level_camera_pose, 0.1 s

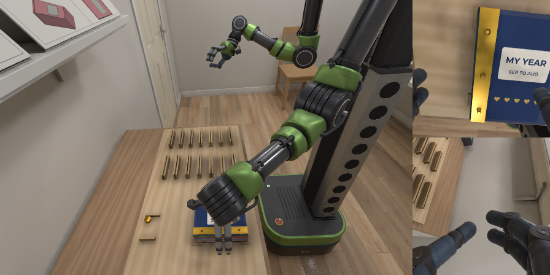R 1 325 992, -70 21 -68, -15 -98 -15, 11, tips 0 -14 145, 12 14 147, -12 14 147. L 5 561 310, 0 100 1, 1 -1 100, 120, tips 0 69 146, 12 -68 147, -12 -68 147. Base. Camera 1452, -4 62 79, 100 7 0
R500581498430521432485402485011t500500500i500500500m500500500 L501640328500600501501499600120t500500500i500500500m500500500 B500500500

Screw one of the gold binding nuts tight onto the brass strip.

Rm500499500 L502640329500600501494499600100t500489500i500511500m500511500
